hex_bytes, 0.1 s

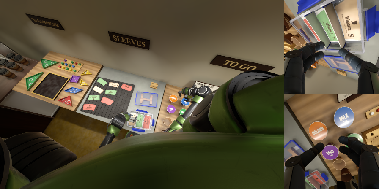R 344 738 309, 10 99 11, 77 -1 -63, 30, tips 0 -24 146, 12 23 147, -12 23 147. L -77 847 166, 55 82 13, -70 37 61, 30, tips 0 24 146, 12 -23 147, -12 -23 147. Base. Camera 954, 0 91 41, 100 0 0

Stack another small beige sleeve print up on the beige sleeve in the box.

800800800800800800C3880080080080080080080080080081A8128177BE935A27C3F800800800800800800800800800800800800
